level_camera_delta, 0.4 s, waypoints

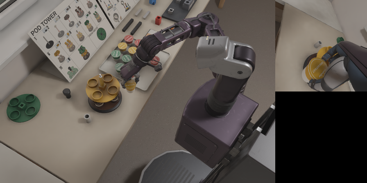R -34 847 599, -1 100 0, -90 -1 -44, 25, tips 13 13 104, 13 64 105, 5 37 53, -8 34 48, -18 33 44. Base. Camera 999, 0 83 55, 100 0 0

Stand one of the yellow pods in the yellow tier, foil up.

R422441477499504501485t500510499i501489499m500500499r500500500l500501499 B500500500
